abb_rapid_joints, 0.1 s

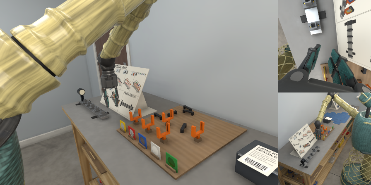R joints 127 23 47 113 -63 -56 29, 653 -36 975, -1 1 -100, 63 -78 -1, 36. Torso joints 638. Base. Camera -7 -617 1284, 81 50 -30, 50 -86 -8
MoveAbsJ [127.1,23.5,46.9,113.1,-63.4,-55.9,29.1], vmax, fine, tool0;
g_MoveTo 35.5;
Set_torso [638.5];
Set_base [0.0,0.0,0.0];

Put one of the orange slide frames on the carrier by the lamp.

MoveAbsJ [129.5,26.2,44.1,115.4,-63.6,-55.5,36.4], vmax, fine, tool0;
Set_base [-0.1,0.0,0.0];
